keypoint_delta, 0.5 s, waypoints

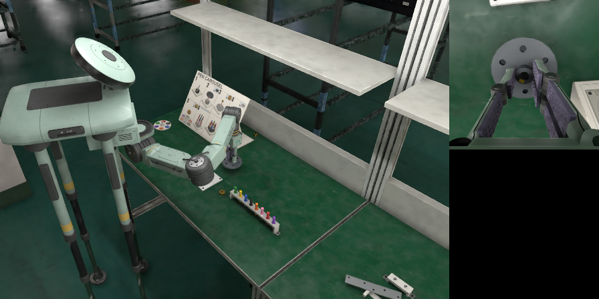R 36 1149 1467, 1 100 0, -58 0 82, 24. Base. Camera 2013, 0 60 80, 100 0 0

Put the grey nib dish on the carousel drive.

R422420449478499500519500496 B500500500
